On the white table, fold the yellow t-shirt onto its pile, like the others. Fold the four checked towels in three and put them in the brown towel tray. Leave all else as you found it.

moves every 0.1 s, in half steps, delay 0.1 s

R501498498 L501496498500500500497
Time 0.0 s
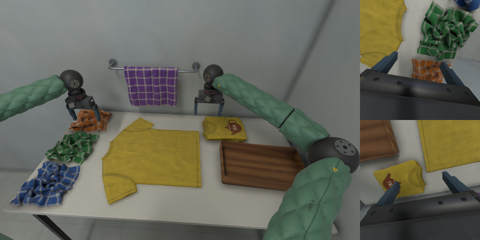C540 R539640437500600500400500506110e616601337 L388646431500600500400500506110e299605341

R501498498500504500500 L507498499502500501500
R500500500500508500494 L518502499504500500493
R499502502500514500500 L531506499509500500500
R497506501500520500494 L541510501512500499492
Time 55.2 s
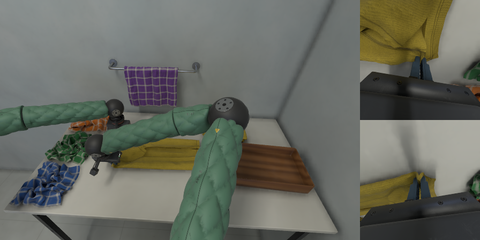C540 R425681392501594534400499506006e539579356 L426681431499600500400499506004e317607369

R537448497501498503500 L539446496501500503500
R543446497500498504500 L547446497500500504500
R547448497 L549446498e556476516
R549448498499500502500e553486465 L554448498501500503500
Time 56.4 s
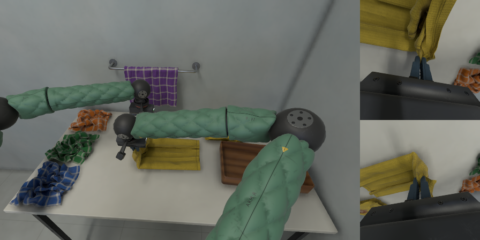C540 R456654391496594534400494505006e574571331 L458654430493600501400493506004e347592375

R563478495e554520456 L565480496e579502509
R565486496499500502500e553524456 L568486495499500502500e582506508
R564494498e552528457 L565494496499500502500e583512506
R564500498501498503500e550532457 L567500497501500503500
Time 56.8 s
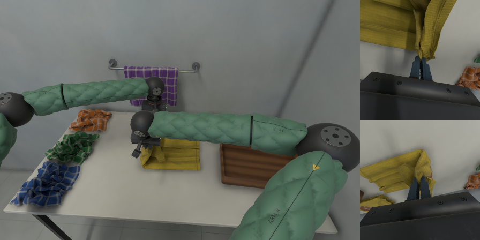C540 R471650390494594534400492505006e586574319 L473650429491600501401491506004e362590376

R563510495e547536458 L565510496
R563516495501500503500e545538459 L565516496501500503500
R559522496e541538461 L561522496501500503500
R559526496499500502500e539540461 L563526495501500503500
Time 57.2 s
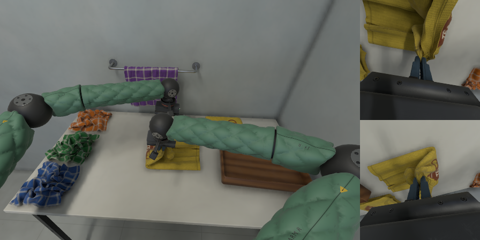C540 R485652389491593535401490504006e597580308 L488653429489599501401489505004e378591376

R556528497499500502500e539542462 L559530496501500503500
R554534498501500503500e533542465 L556532497501500503500
R549540498500500504500e530540467 L552538497501500503500
R547544497 L547546497501500503500
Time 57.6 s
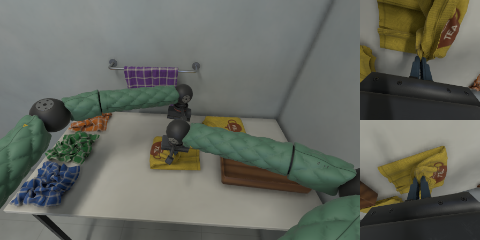C540 R498659389490593535401488504006e605587299 L501659428487599501401487505004e393595375

R545546498501500503500 L547548499501500503500
R538546497501498503500 L540546498501500503500
R529540498500498504500 L534540498501500503500
R523534497 L525532498501500503500
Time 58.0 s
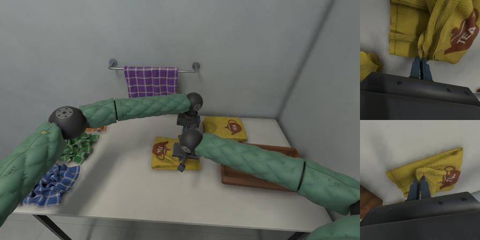C540 R508669388487593535401485503006e611595291 L511670428484599501401484505004e405602373

R514526498501500503500 L517524497
R507514499 L507514499502500501500
R501504498 L501504498
hold
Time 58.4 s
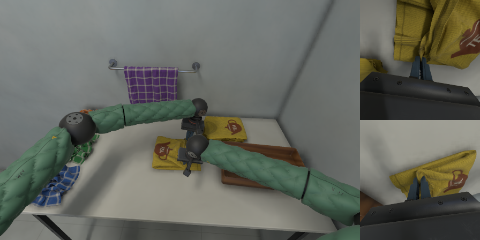C540 R512676388485592535402483503006e613600288 L516676428482598501402482505004e411607372

hold
L499496497
hold
R495496498 L496496498
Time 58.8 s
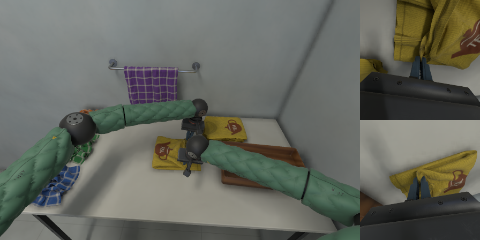C540 R512676388485592535402483503006e613600288 L516676428482598502402482505004e411607372

hold
hold
hold
hold
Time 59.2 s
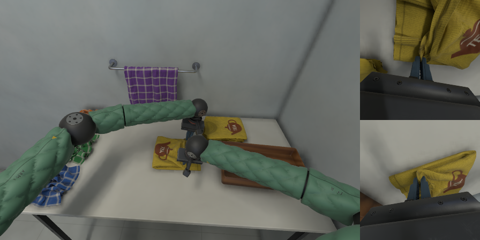C540 R511676388485592535402483503006e613600288 L516676428482598502402482505004e411607372

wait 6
R503496499 L503496499
R506496501e499498502 L509496500
R513496499 L516496498
R516496498 L521496498498502499500
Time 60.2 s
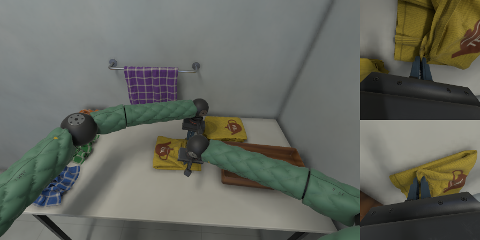C540 R512676389485592535402483503006e613599288 L517676428482598502402482505004e412607371

R519500497 L525500498
R518504499 L522504499500500500500
R514506498 L515506500e549518483
R508504497 L510504498
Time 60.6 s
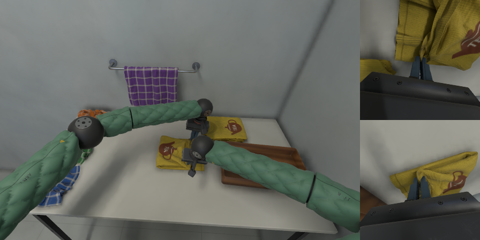C540 R517677389485592535402483503006e614601285 L522677428482598501402482506004e419609369

L503500499
hold
R496498498
hold
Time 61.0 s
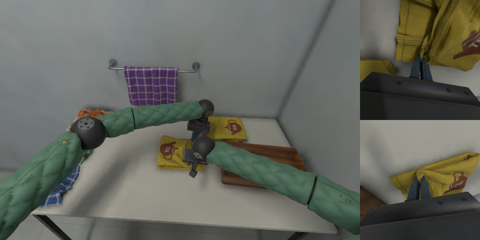C540 R517677388485592535402483503006e615601284 L523678428482598501402482506004e421609368

hold
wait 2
R498498499499500497505 L497496497499500497507
R498498499499502493527 L497496497501500494529
R499498497499502488500 L498498499500500489500
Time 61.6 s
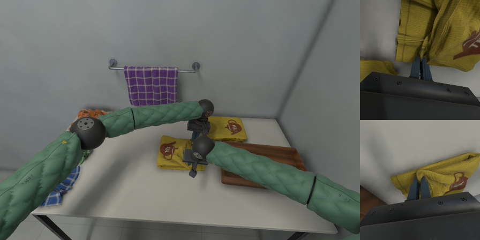C540 R517677388486593535401484503008e615601284 L524678428484599501402484506004e420609368

R502500496500502485522 L498500499500500485528
R510502498499504482500 L508504497500500480500
R519504497498504479500 L519506497498500479500
R528502497500502485500e494492508 L526502496498500486500
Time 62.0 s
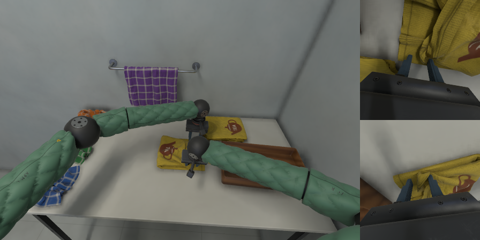C540 R519678388498594534400496505040e613599288 L525679428495600500400495506040e414610371

R532500497 L528500495501500494500
R535496496 L529496493
R533496495500500500496 L526496496500500500496
R530496496 L523496497
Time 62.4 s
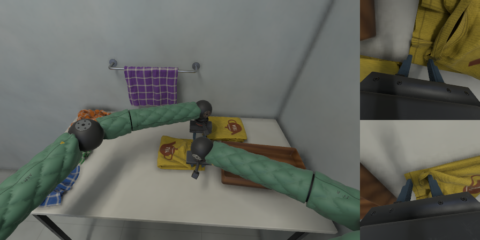C540 R526679388502594534400500506040e614599285 L531679428500600500400500506040e417613370

R528494497 L521494496
R516482498 L512480499
R503470499500502500503 L501468498503500499503e529492489
R496464498e495488506 L495462498
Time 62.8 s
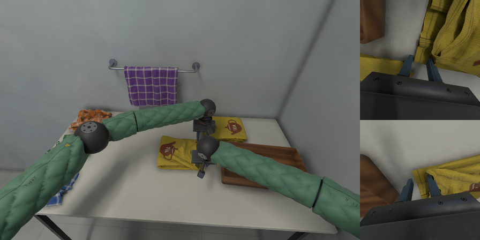C540 R531677388502594534400500506036e616601281 L535677428500600500400500506036e423613367

R493462497 L494460495500500500500
R499496497 L497496497500500500500
hold
hold
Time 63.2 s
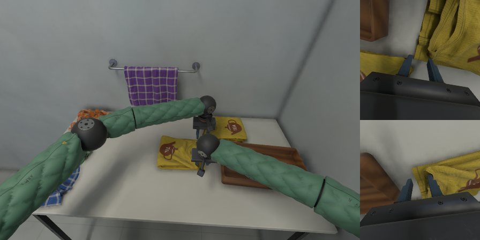C540 R531674387502594534400500506039e616600280 L535675427500600500400500506039e422609368

hold
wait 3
R499494497 L497494497
R499486497e496492509 L497484497e521502492
R498474499e496478509 L499472497e521488492
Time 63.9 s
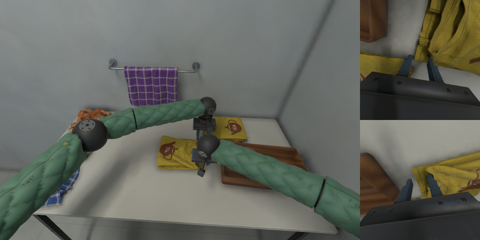C540 R531675387502594534400500506039e616600279 L535675427500600500400500506039e423610367

R499496497 L498496495e518518493
Le520520494
hold
hold
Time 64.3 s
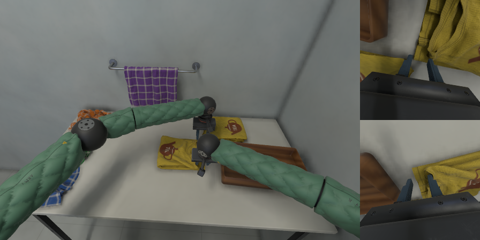C540 R531674387502594534400500506039e616600279 L535674427500600500400500506039e422610368

hold
R497496497
R490498498
R485500500
R480500500
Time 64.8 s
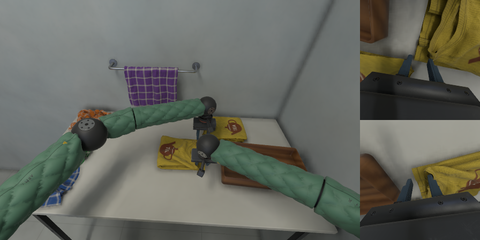C540 R530674387502594534400500507039e616600279 L535674427500600501400500506039e422610368

hold
hold
hold
hold
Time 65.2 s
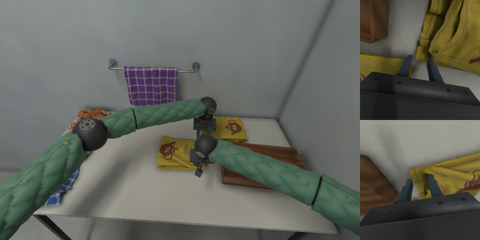C540 R528675387502594534400500506039e615599282 L535675427500600500400500506039e422610368

hold
hold
R494498499499504502500 L495498498500506500500
R489498500500510504500 L490498498500512500500
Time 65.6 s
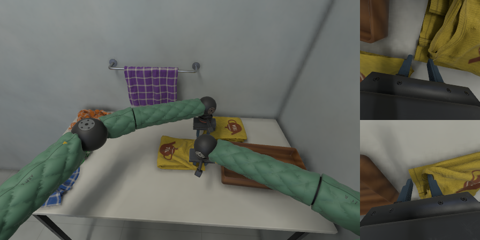C540 R528675387502594534400500507039e615599282 L535674427500600500400500506039e422610368

R483496499500518504500 L486496498500518500500
R478496499501522507500 L484494497501524498500
R474496499500528511500 L480494500501530498500
R474496499499534513500 L478496501502534501500
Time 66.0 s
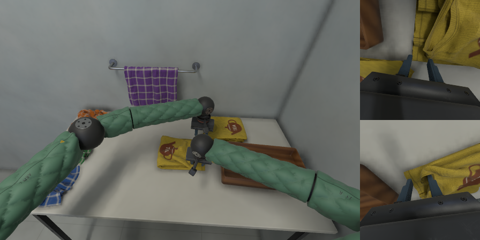C540 R525675388502594534402495520039e614599285 L532674427501600501402500521039e419610369

R471496500499536513500 L479498497502538501500
R471496500499536513503e484492530 L477496498503538499503e493508506
R471496500499536513500 L475496498501538498500e489506504
R471494500501536512500 L477494498501538498500e494512504
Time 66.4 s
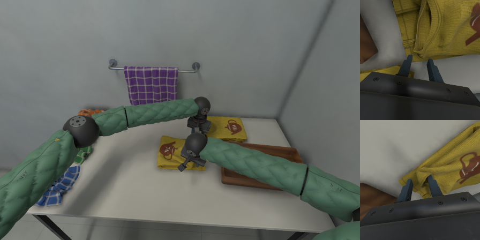C540 R519675388502595532412486546039e612597290 L528674428501600502412500548040e413610371

R472496499501536512500 L478496499501538498500e492516503
R474496499499534513500 L478496499501538498500e492514503
R473496501499536513500 L477496498503538499500e489512504
R473496501500536511500 L477496498503536499500e494510504
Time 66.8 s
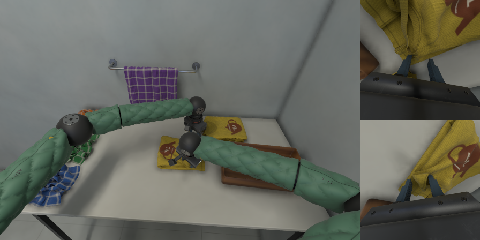C540 R514675388502595532429479567042e609596294 L523674428503600502429500571042e407609373

R472496499500536511500 L477496497501538498500
R474496499499536513500 L477496498501538498500
R476494500499536513500 L478494499501538498500
R476496500499536513500 L478496499500538500500
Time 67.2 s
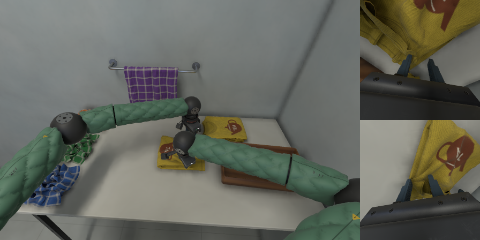C540 R508675389502595531452474584042e607596299 L519674428504600502452500587042e401610375

R476496500500536511500 L477496498500538500500
R476496500500536511503e487500525 L477496498501538498503
R476496500500536511500e484498526 L477496498501538498500
R478496499500536511500e488500521 L477496498501538498500
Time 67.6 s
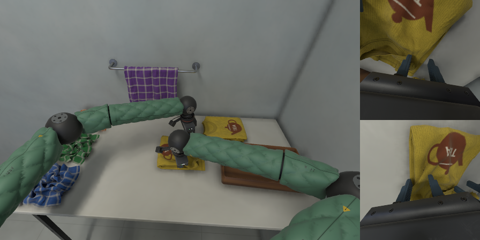C540 R503674390502595530478471593045e604596304 L515674428506600501478500598045e395611376

R478496499500536511500 L477496498501538498500
R478496499501536512500 L478496499499538497500
R478496499500536511500 L478496499499538497500e493514501
R480496500500536511500 L477496498501538498500e495510502
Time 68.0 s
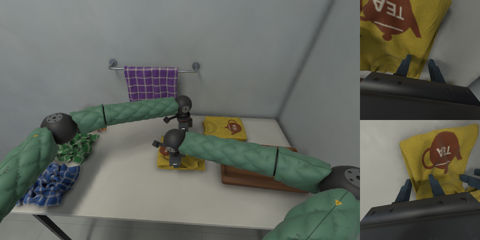C540 R499674390502596529506471595045e602595307 L510674428507600499507500600045e390612377

R478494501500536511500 L477494498501538498500e497508501
R480496500500536511500e487506518 L477496497498536499500e497518503
R480494500500536511500e487500520 L478494499498538499500e497518501
R480494500500536511500e489498519 L477494498501538498500
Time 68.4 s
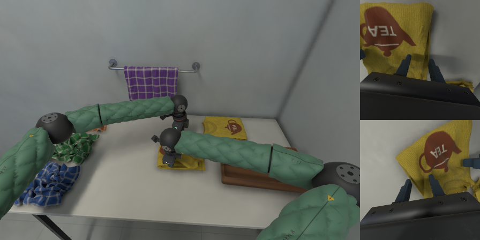C540 R495674390502596528534473590045e600596311 L506673429508600497534500594045e386612378

R483500499500536511500 L477500498501538498500
R483496499500538511500 L477496498499538497500
R483496499500536511500 L478496499498538499500
R485494500500536511503 L478494499498538499503
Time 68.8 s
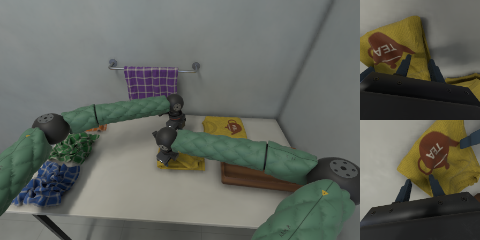C540 R492674390502596527560477577045e598595314 L501674429508600494559500580045e381614378

R487494501500536511500 L479494497498538499500
R485496500499536508500e487504518 L477496498499536497500e501510503
R486498498499536508500e485502519 L477496498499536497500
R485496500500536511500e489504515 L476496500500538500500
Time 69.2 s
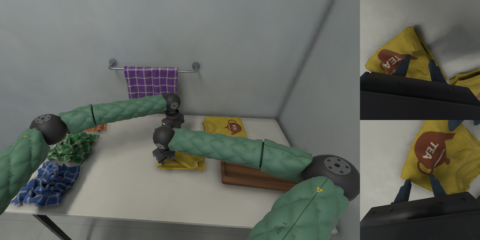C540 R489674391502597526579483558048e596596316 L497673429507599491579500561048e379615379

R487496499500536511500 L478496499500538500500
R489496500500536509500 L479496497498538499500
R489496500500536509500 L477496498498538499500
R489494500498536510500 L477496498498538499500
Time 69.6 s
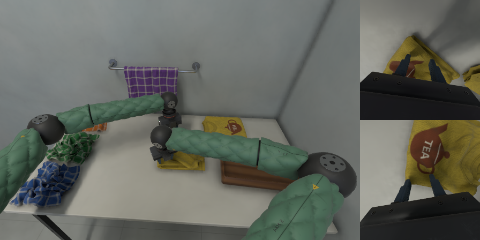C540 R487673391502597526593489535048e595596318 L492673429504599489593500536048e376615379

R492494499498536510500 L477496498498538499500
R492496499500536509500e493504510 L478496499498536499500e509506500
R494496499501532507500 L480496500500532500500
R496496498499528506503 L483494499500528500503
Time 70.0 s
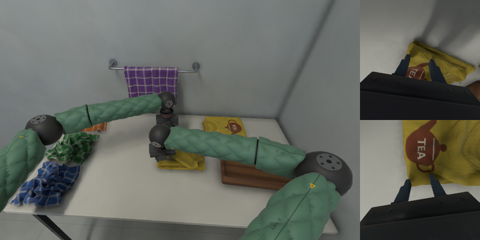C540 R485673392501597525600497509048e594597320 L488673430501599487600500509048e374616379

R496496498498520505500 L486496496498522499500
R498496499498514504500 L490496498498514499500
L494496499500508500500
hold
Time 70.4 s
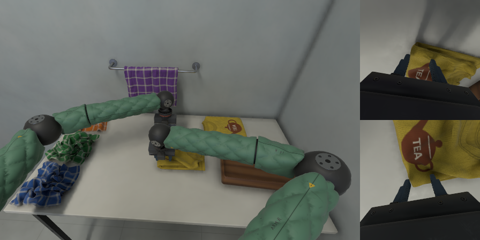C540 R485673392501597524600500495051e593597320 L486673430500599486600500495051e372616379

L499496497
hold
hold
R496498498500502500500
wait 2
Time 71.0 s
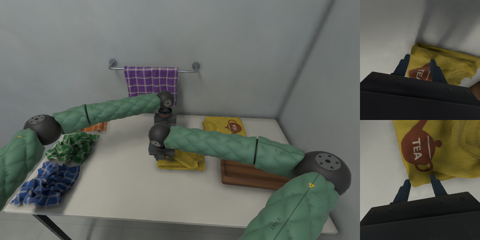C540 R485673392501597524600500494051e593597320 L486673430499599486600500494051e373616379

R499496497
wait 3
R499496497
hold
hold
R499498497
hold
R498502499 L499500497
R498508499 L501508498
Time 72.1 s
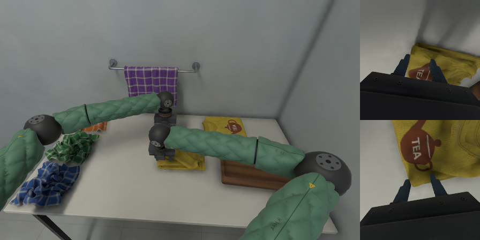C540 R485673391501597523600500494051e594597320 L486673430499599486600500494051e373616379

R496516498503500499500 L502518496
R497522497 L503524497
R497524497 L503524497
R496520498 L501520498
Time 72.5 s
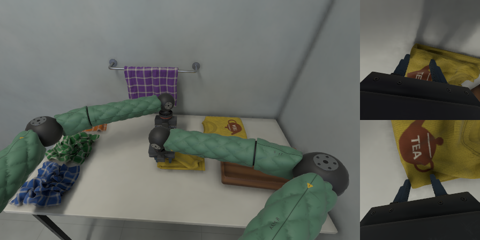C540 R485677391502597524600500494051e593599321 L486677429499599486600500494051e373618379

R495512498500500500497e493510510 L499514497500500500497
R497504497e492502508 L499504497500500500496
L499498497500500500509e517500501
Le518502499
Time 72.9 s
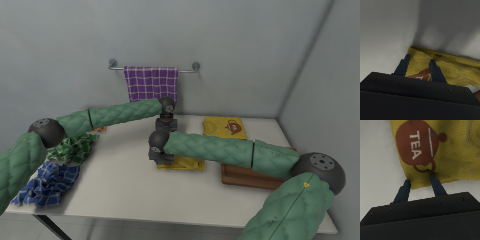C540 R485680391502597524600500494048e593600321 L487680429499599486600500494047e374620379

hold
hold
hold
R496496498500500500503
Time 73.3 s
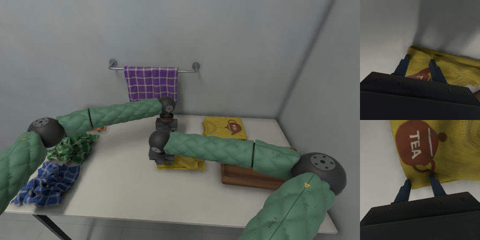C540 R485680391501597525600500494048e593600321 L487680429499599486600500494050e374619379

hold
hold
hold
R499498497500500500497
R499500497 L498500499
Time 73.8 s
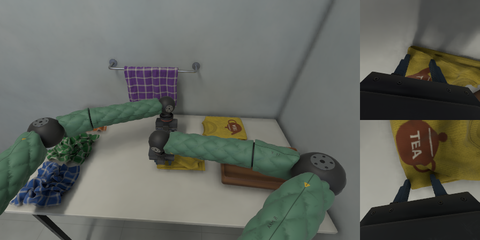C540 R485680391501597524600500494051e593600321 L487680429499599486600500494050e374619379

R498502499 L499502497
R498504499 L499504497
R498504499 L499506497
R499504497 L496506498
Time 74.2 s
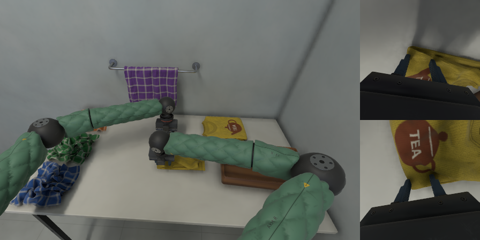C540 R485681391501597524600500494048e593600321 L487681429499599486600500494050e374620379

R499504497 L496504498
R498502499501500498503
R498502499 L499502497
L498504499
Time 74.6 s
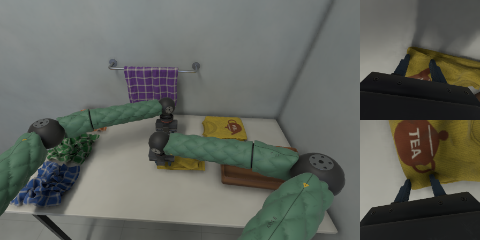C540 R485682391502597525600499494048e593600322 L487682429499599486600500494050e374621379

hold
R499502497499500502497
hold
R500502500500500500500
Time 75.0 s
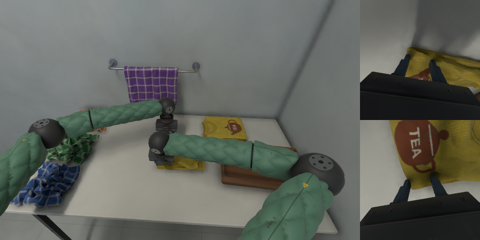C540 R485682391501597525600500494051e593601322 L487682429499599486600500494050e374621379

R498502499
hold
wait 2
R498502499500500500497 L497504497500500500495
R501502498 L499504497
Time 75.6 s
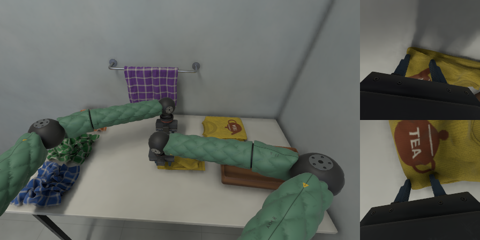C540 R485682391502597525600499494048e593601322 L487682429499599486600500494050e374621379

R501502498499500502491 L501504498500500500490
R501502498
R501504498502500501495 L502504496500500500494
R501504498
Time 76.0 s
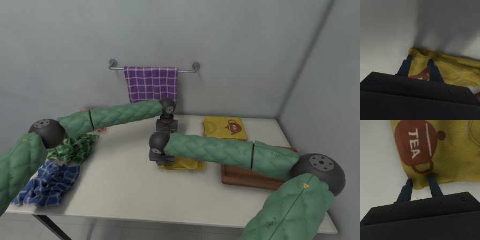C540 R485682391502597524600500494040e593601322 L487682429499599486600500494040e375621379

R503504499500500500494 L502504496500500500494
R503504499
R501504498499500502494 L502504496500500500494
R503504499 L503504497
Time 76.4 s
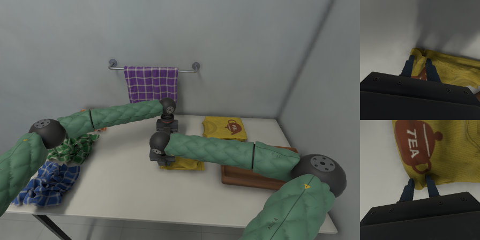C540 R486682391502597525600499494031e593601321 L488682429499599486600500494030e375621379

R503504497500500500493 L503504497500500500493
hold
R502502496500500500493 L502504496500500500493
R503504497
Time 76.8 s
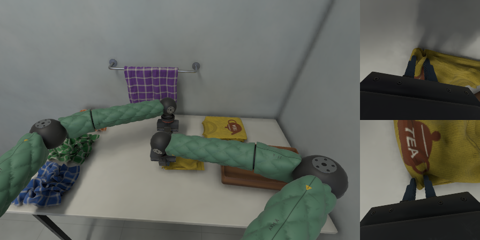C540 R486682391502597525600500494021e594601320 L488682429499599486600500494021e376621379

R503504497498500499492 L503504497500500500492
R503504497498500499492 L505504498500500500492
R505504498500500500494 L505504498500500500494
R503502497500500500494 L503504497500500500494
